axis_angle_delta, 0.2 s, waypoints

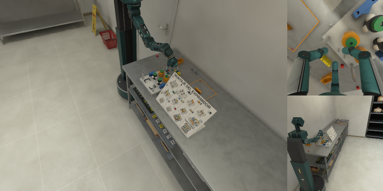R 725 19 127, 10 13 -99, -95 -29 -13, 45, tips 0 -31 153, 26 15 153, -27 16 153. Base. Camera 1376 -753 1005, -50 36 -79, 54 84 3

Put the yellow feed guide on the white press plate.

position: -2.6 8.8 -4.0; rotation: -0.54 0.32 0.78 9.6; thumb: 0.0 0.0 0.0; index: 0.0 0.0 0.0; middle: 0.0 0.0 0.0
base: 0.0 0.0 0.0
